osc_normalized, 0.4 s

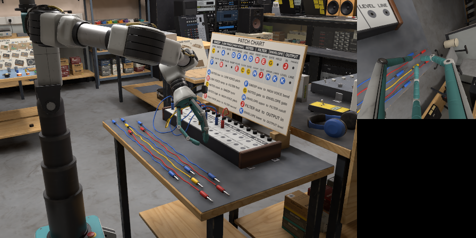R 473 -421 124, 13 -64 -75, -74 -57 36, 26, tips 0 -19 200, 17 10 199, -17 10 200. Base. Camera -19 -1448 607, 34 88 -34, 93 -37 -2

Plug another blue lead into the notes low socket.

[0.009, -0.137, -0.362, -0.010, -0.022, -0.033, 0.70, 0.000, 0.000, 0.000, 0.000, 0.000, 0.000, 0.000, 0.000, 0.000, 0.000, 0.000, 0.000]
